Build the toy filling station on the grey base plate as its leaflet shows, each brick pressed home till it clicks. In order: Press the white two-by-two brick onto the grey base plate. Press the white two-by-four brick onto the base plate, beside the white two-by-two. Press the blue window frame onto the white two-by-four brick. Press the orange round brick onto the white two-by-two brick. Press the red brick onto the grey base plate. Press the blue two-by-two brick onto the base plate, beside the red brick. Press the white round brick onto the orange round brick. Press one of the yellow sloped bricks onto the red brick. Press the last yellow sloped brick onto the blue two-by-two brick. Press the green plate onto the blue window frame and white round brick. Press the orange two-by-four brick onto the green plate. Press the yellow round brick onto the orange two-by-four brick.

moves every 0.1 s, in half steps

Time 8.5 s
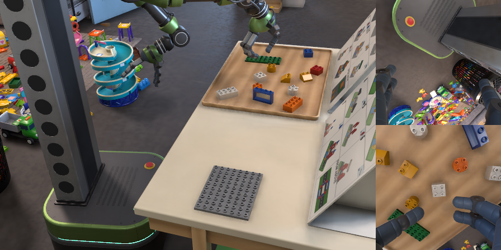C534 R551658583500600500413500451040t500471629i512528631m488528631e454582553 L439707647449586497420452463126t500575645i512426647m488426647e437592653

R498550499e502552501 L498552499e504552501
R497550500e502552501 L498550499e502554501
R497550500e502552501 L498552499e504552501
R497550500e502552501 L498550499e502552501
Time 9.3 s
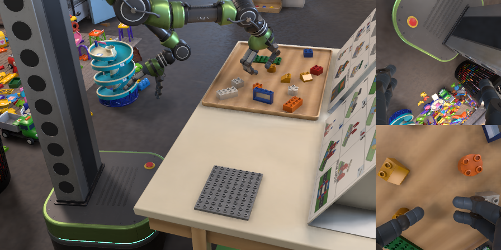C534 R551672583500600500413500451040t500471629i512528631m488528631e453598553 L440721647449586497420452463126t500575645i512426647m488426647e434609653

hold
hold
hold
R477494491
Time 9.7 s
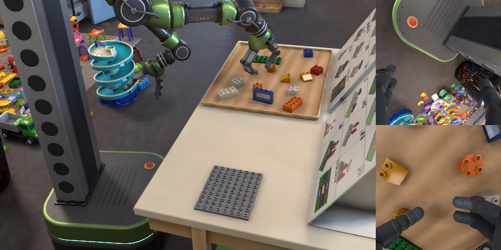C534 R551672583500600500413500451040t500471629i512528631m488528631e453599553 L440721647449586497420452463126t500575645i512426647m488426647e433610652

R454490482 L497500500
R422490468
R402492461
R404496462
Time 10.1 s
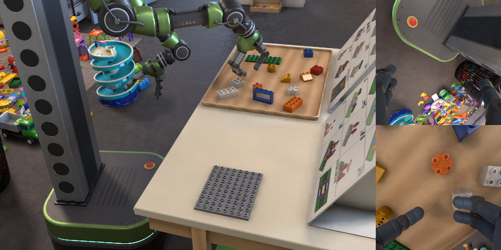C534 R539670578500600500413500451040t500471629i512528631m488528631e442604550 L439721648450586497420452463126t500575645i512426647m488426647e433610652

R423500469500502500500
R452506480
R477510491
hold
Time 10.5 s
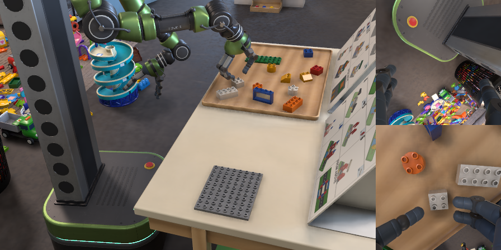C534 R531671575500600500413500451040t500471629i512528631m488528631e431607547 L439721647449586497420452463126t500575645i512426647m488426647e433610653

R497504500
hold
hold
R498500499
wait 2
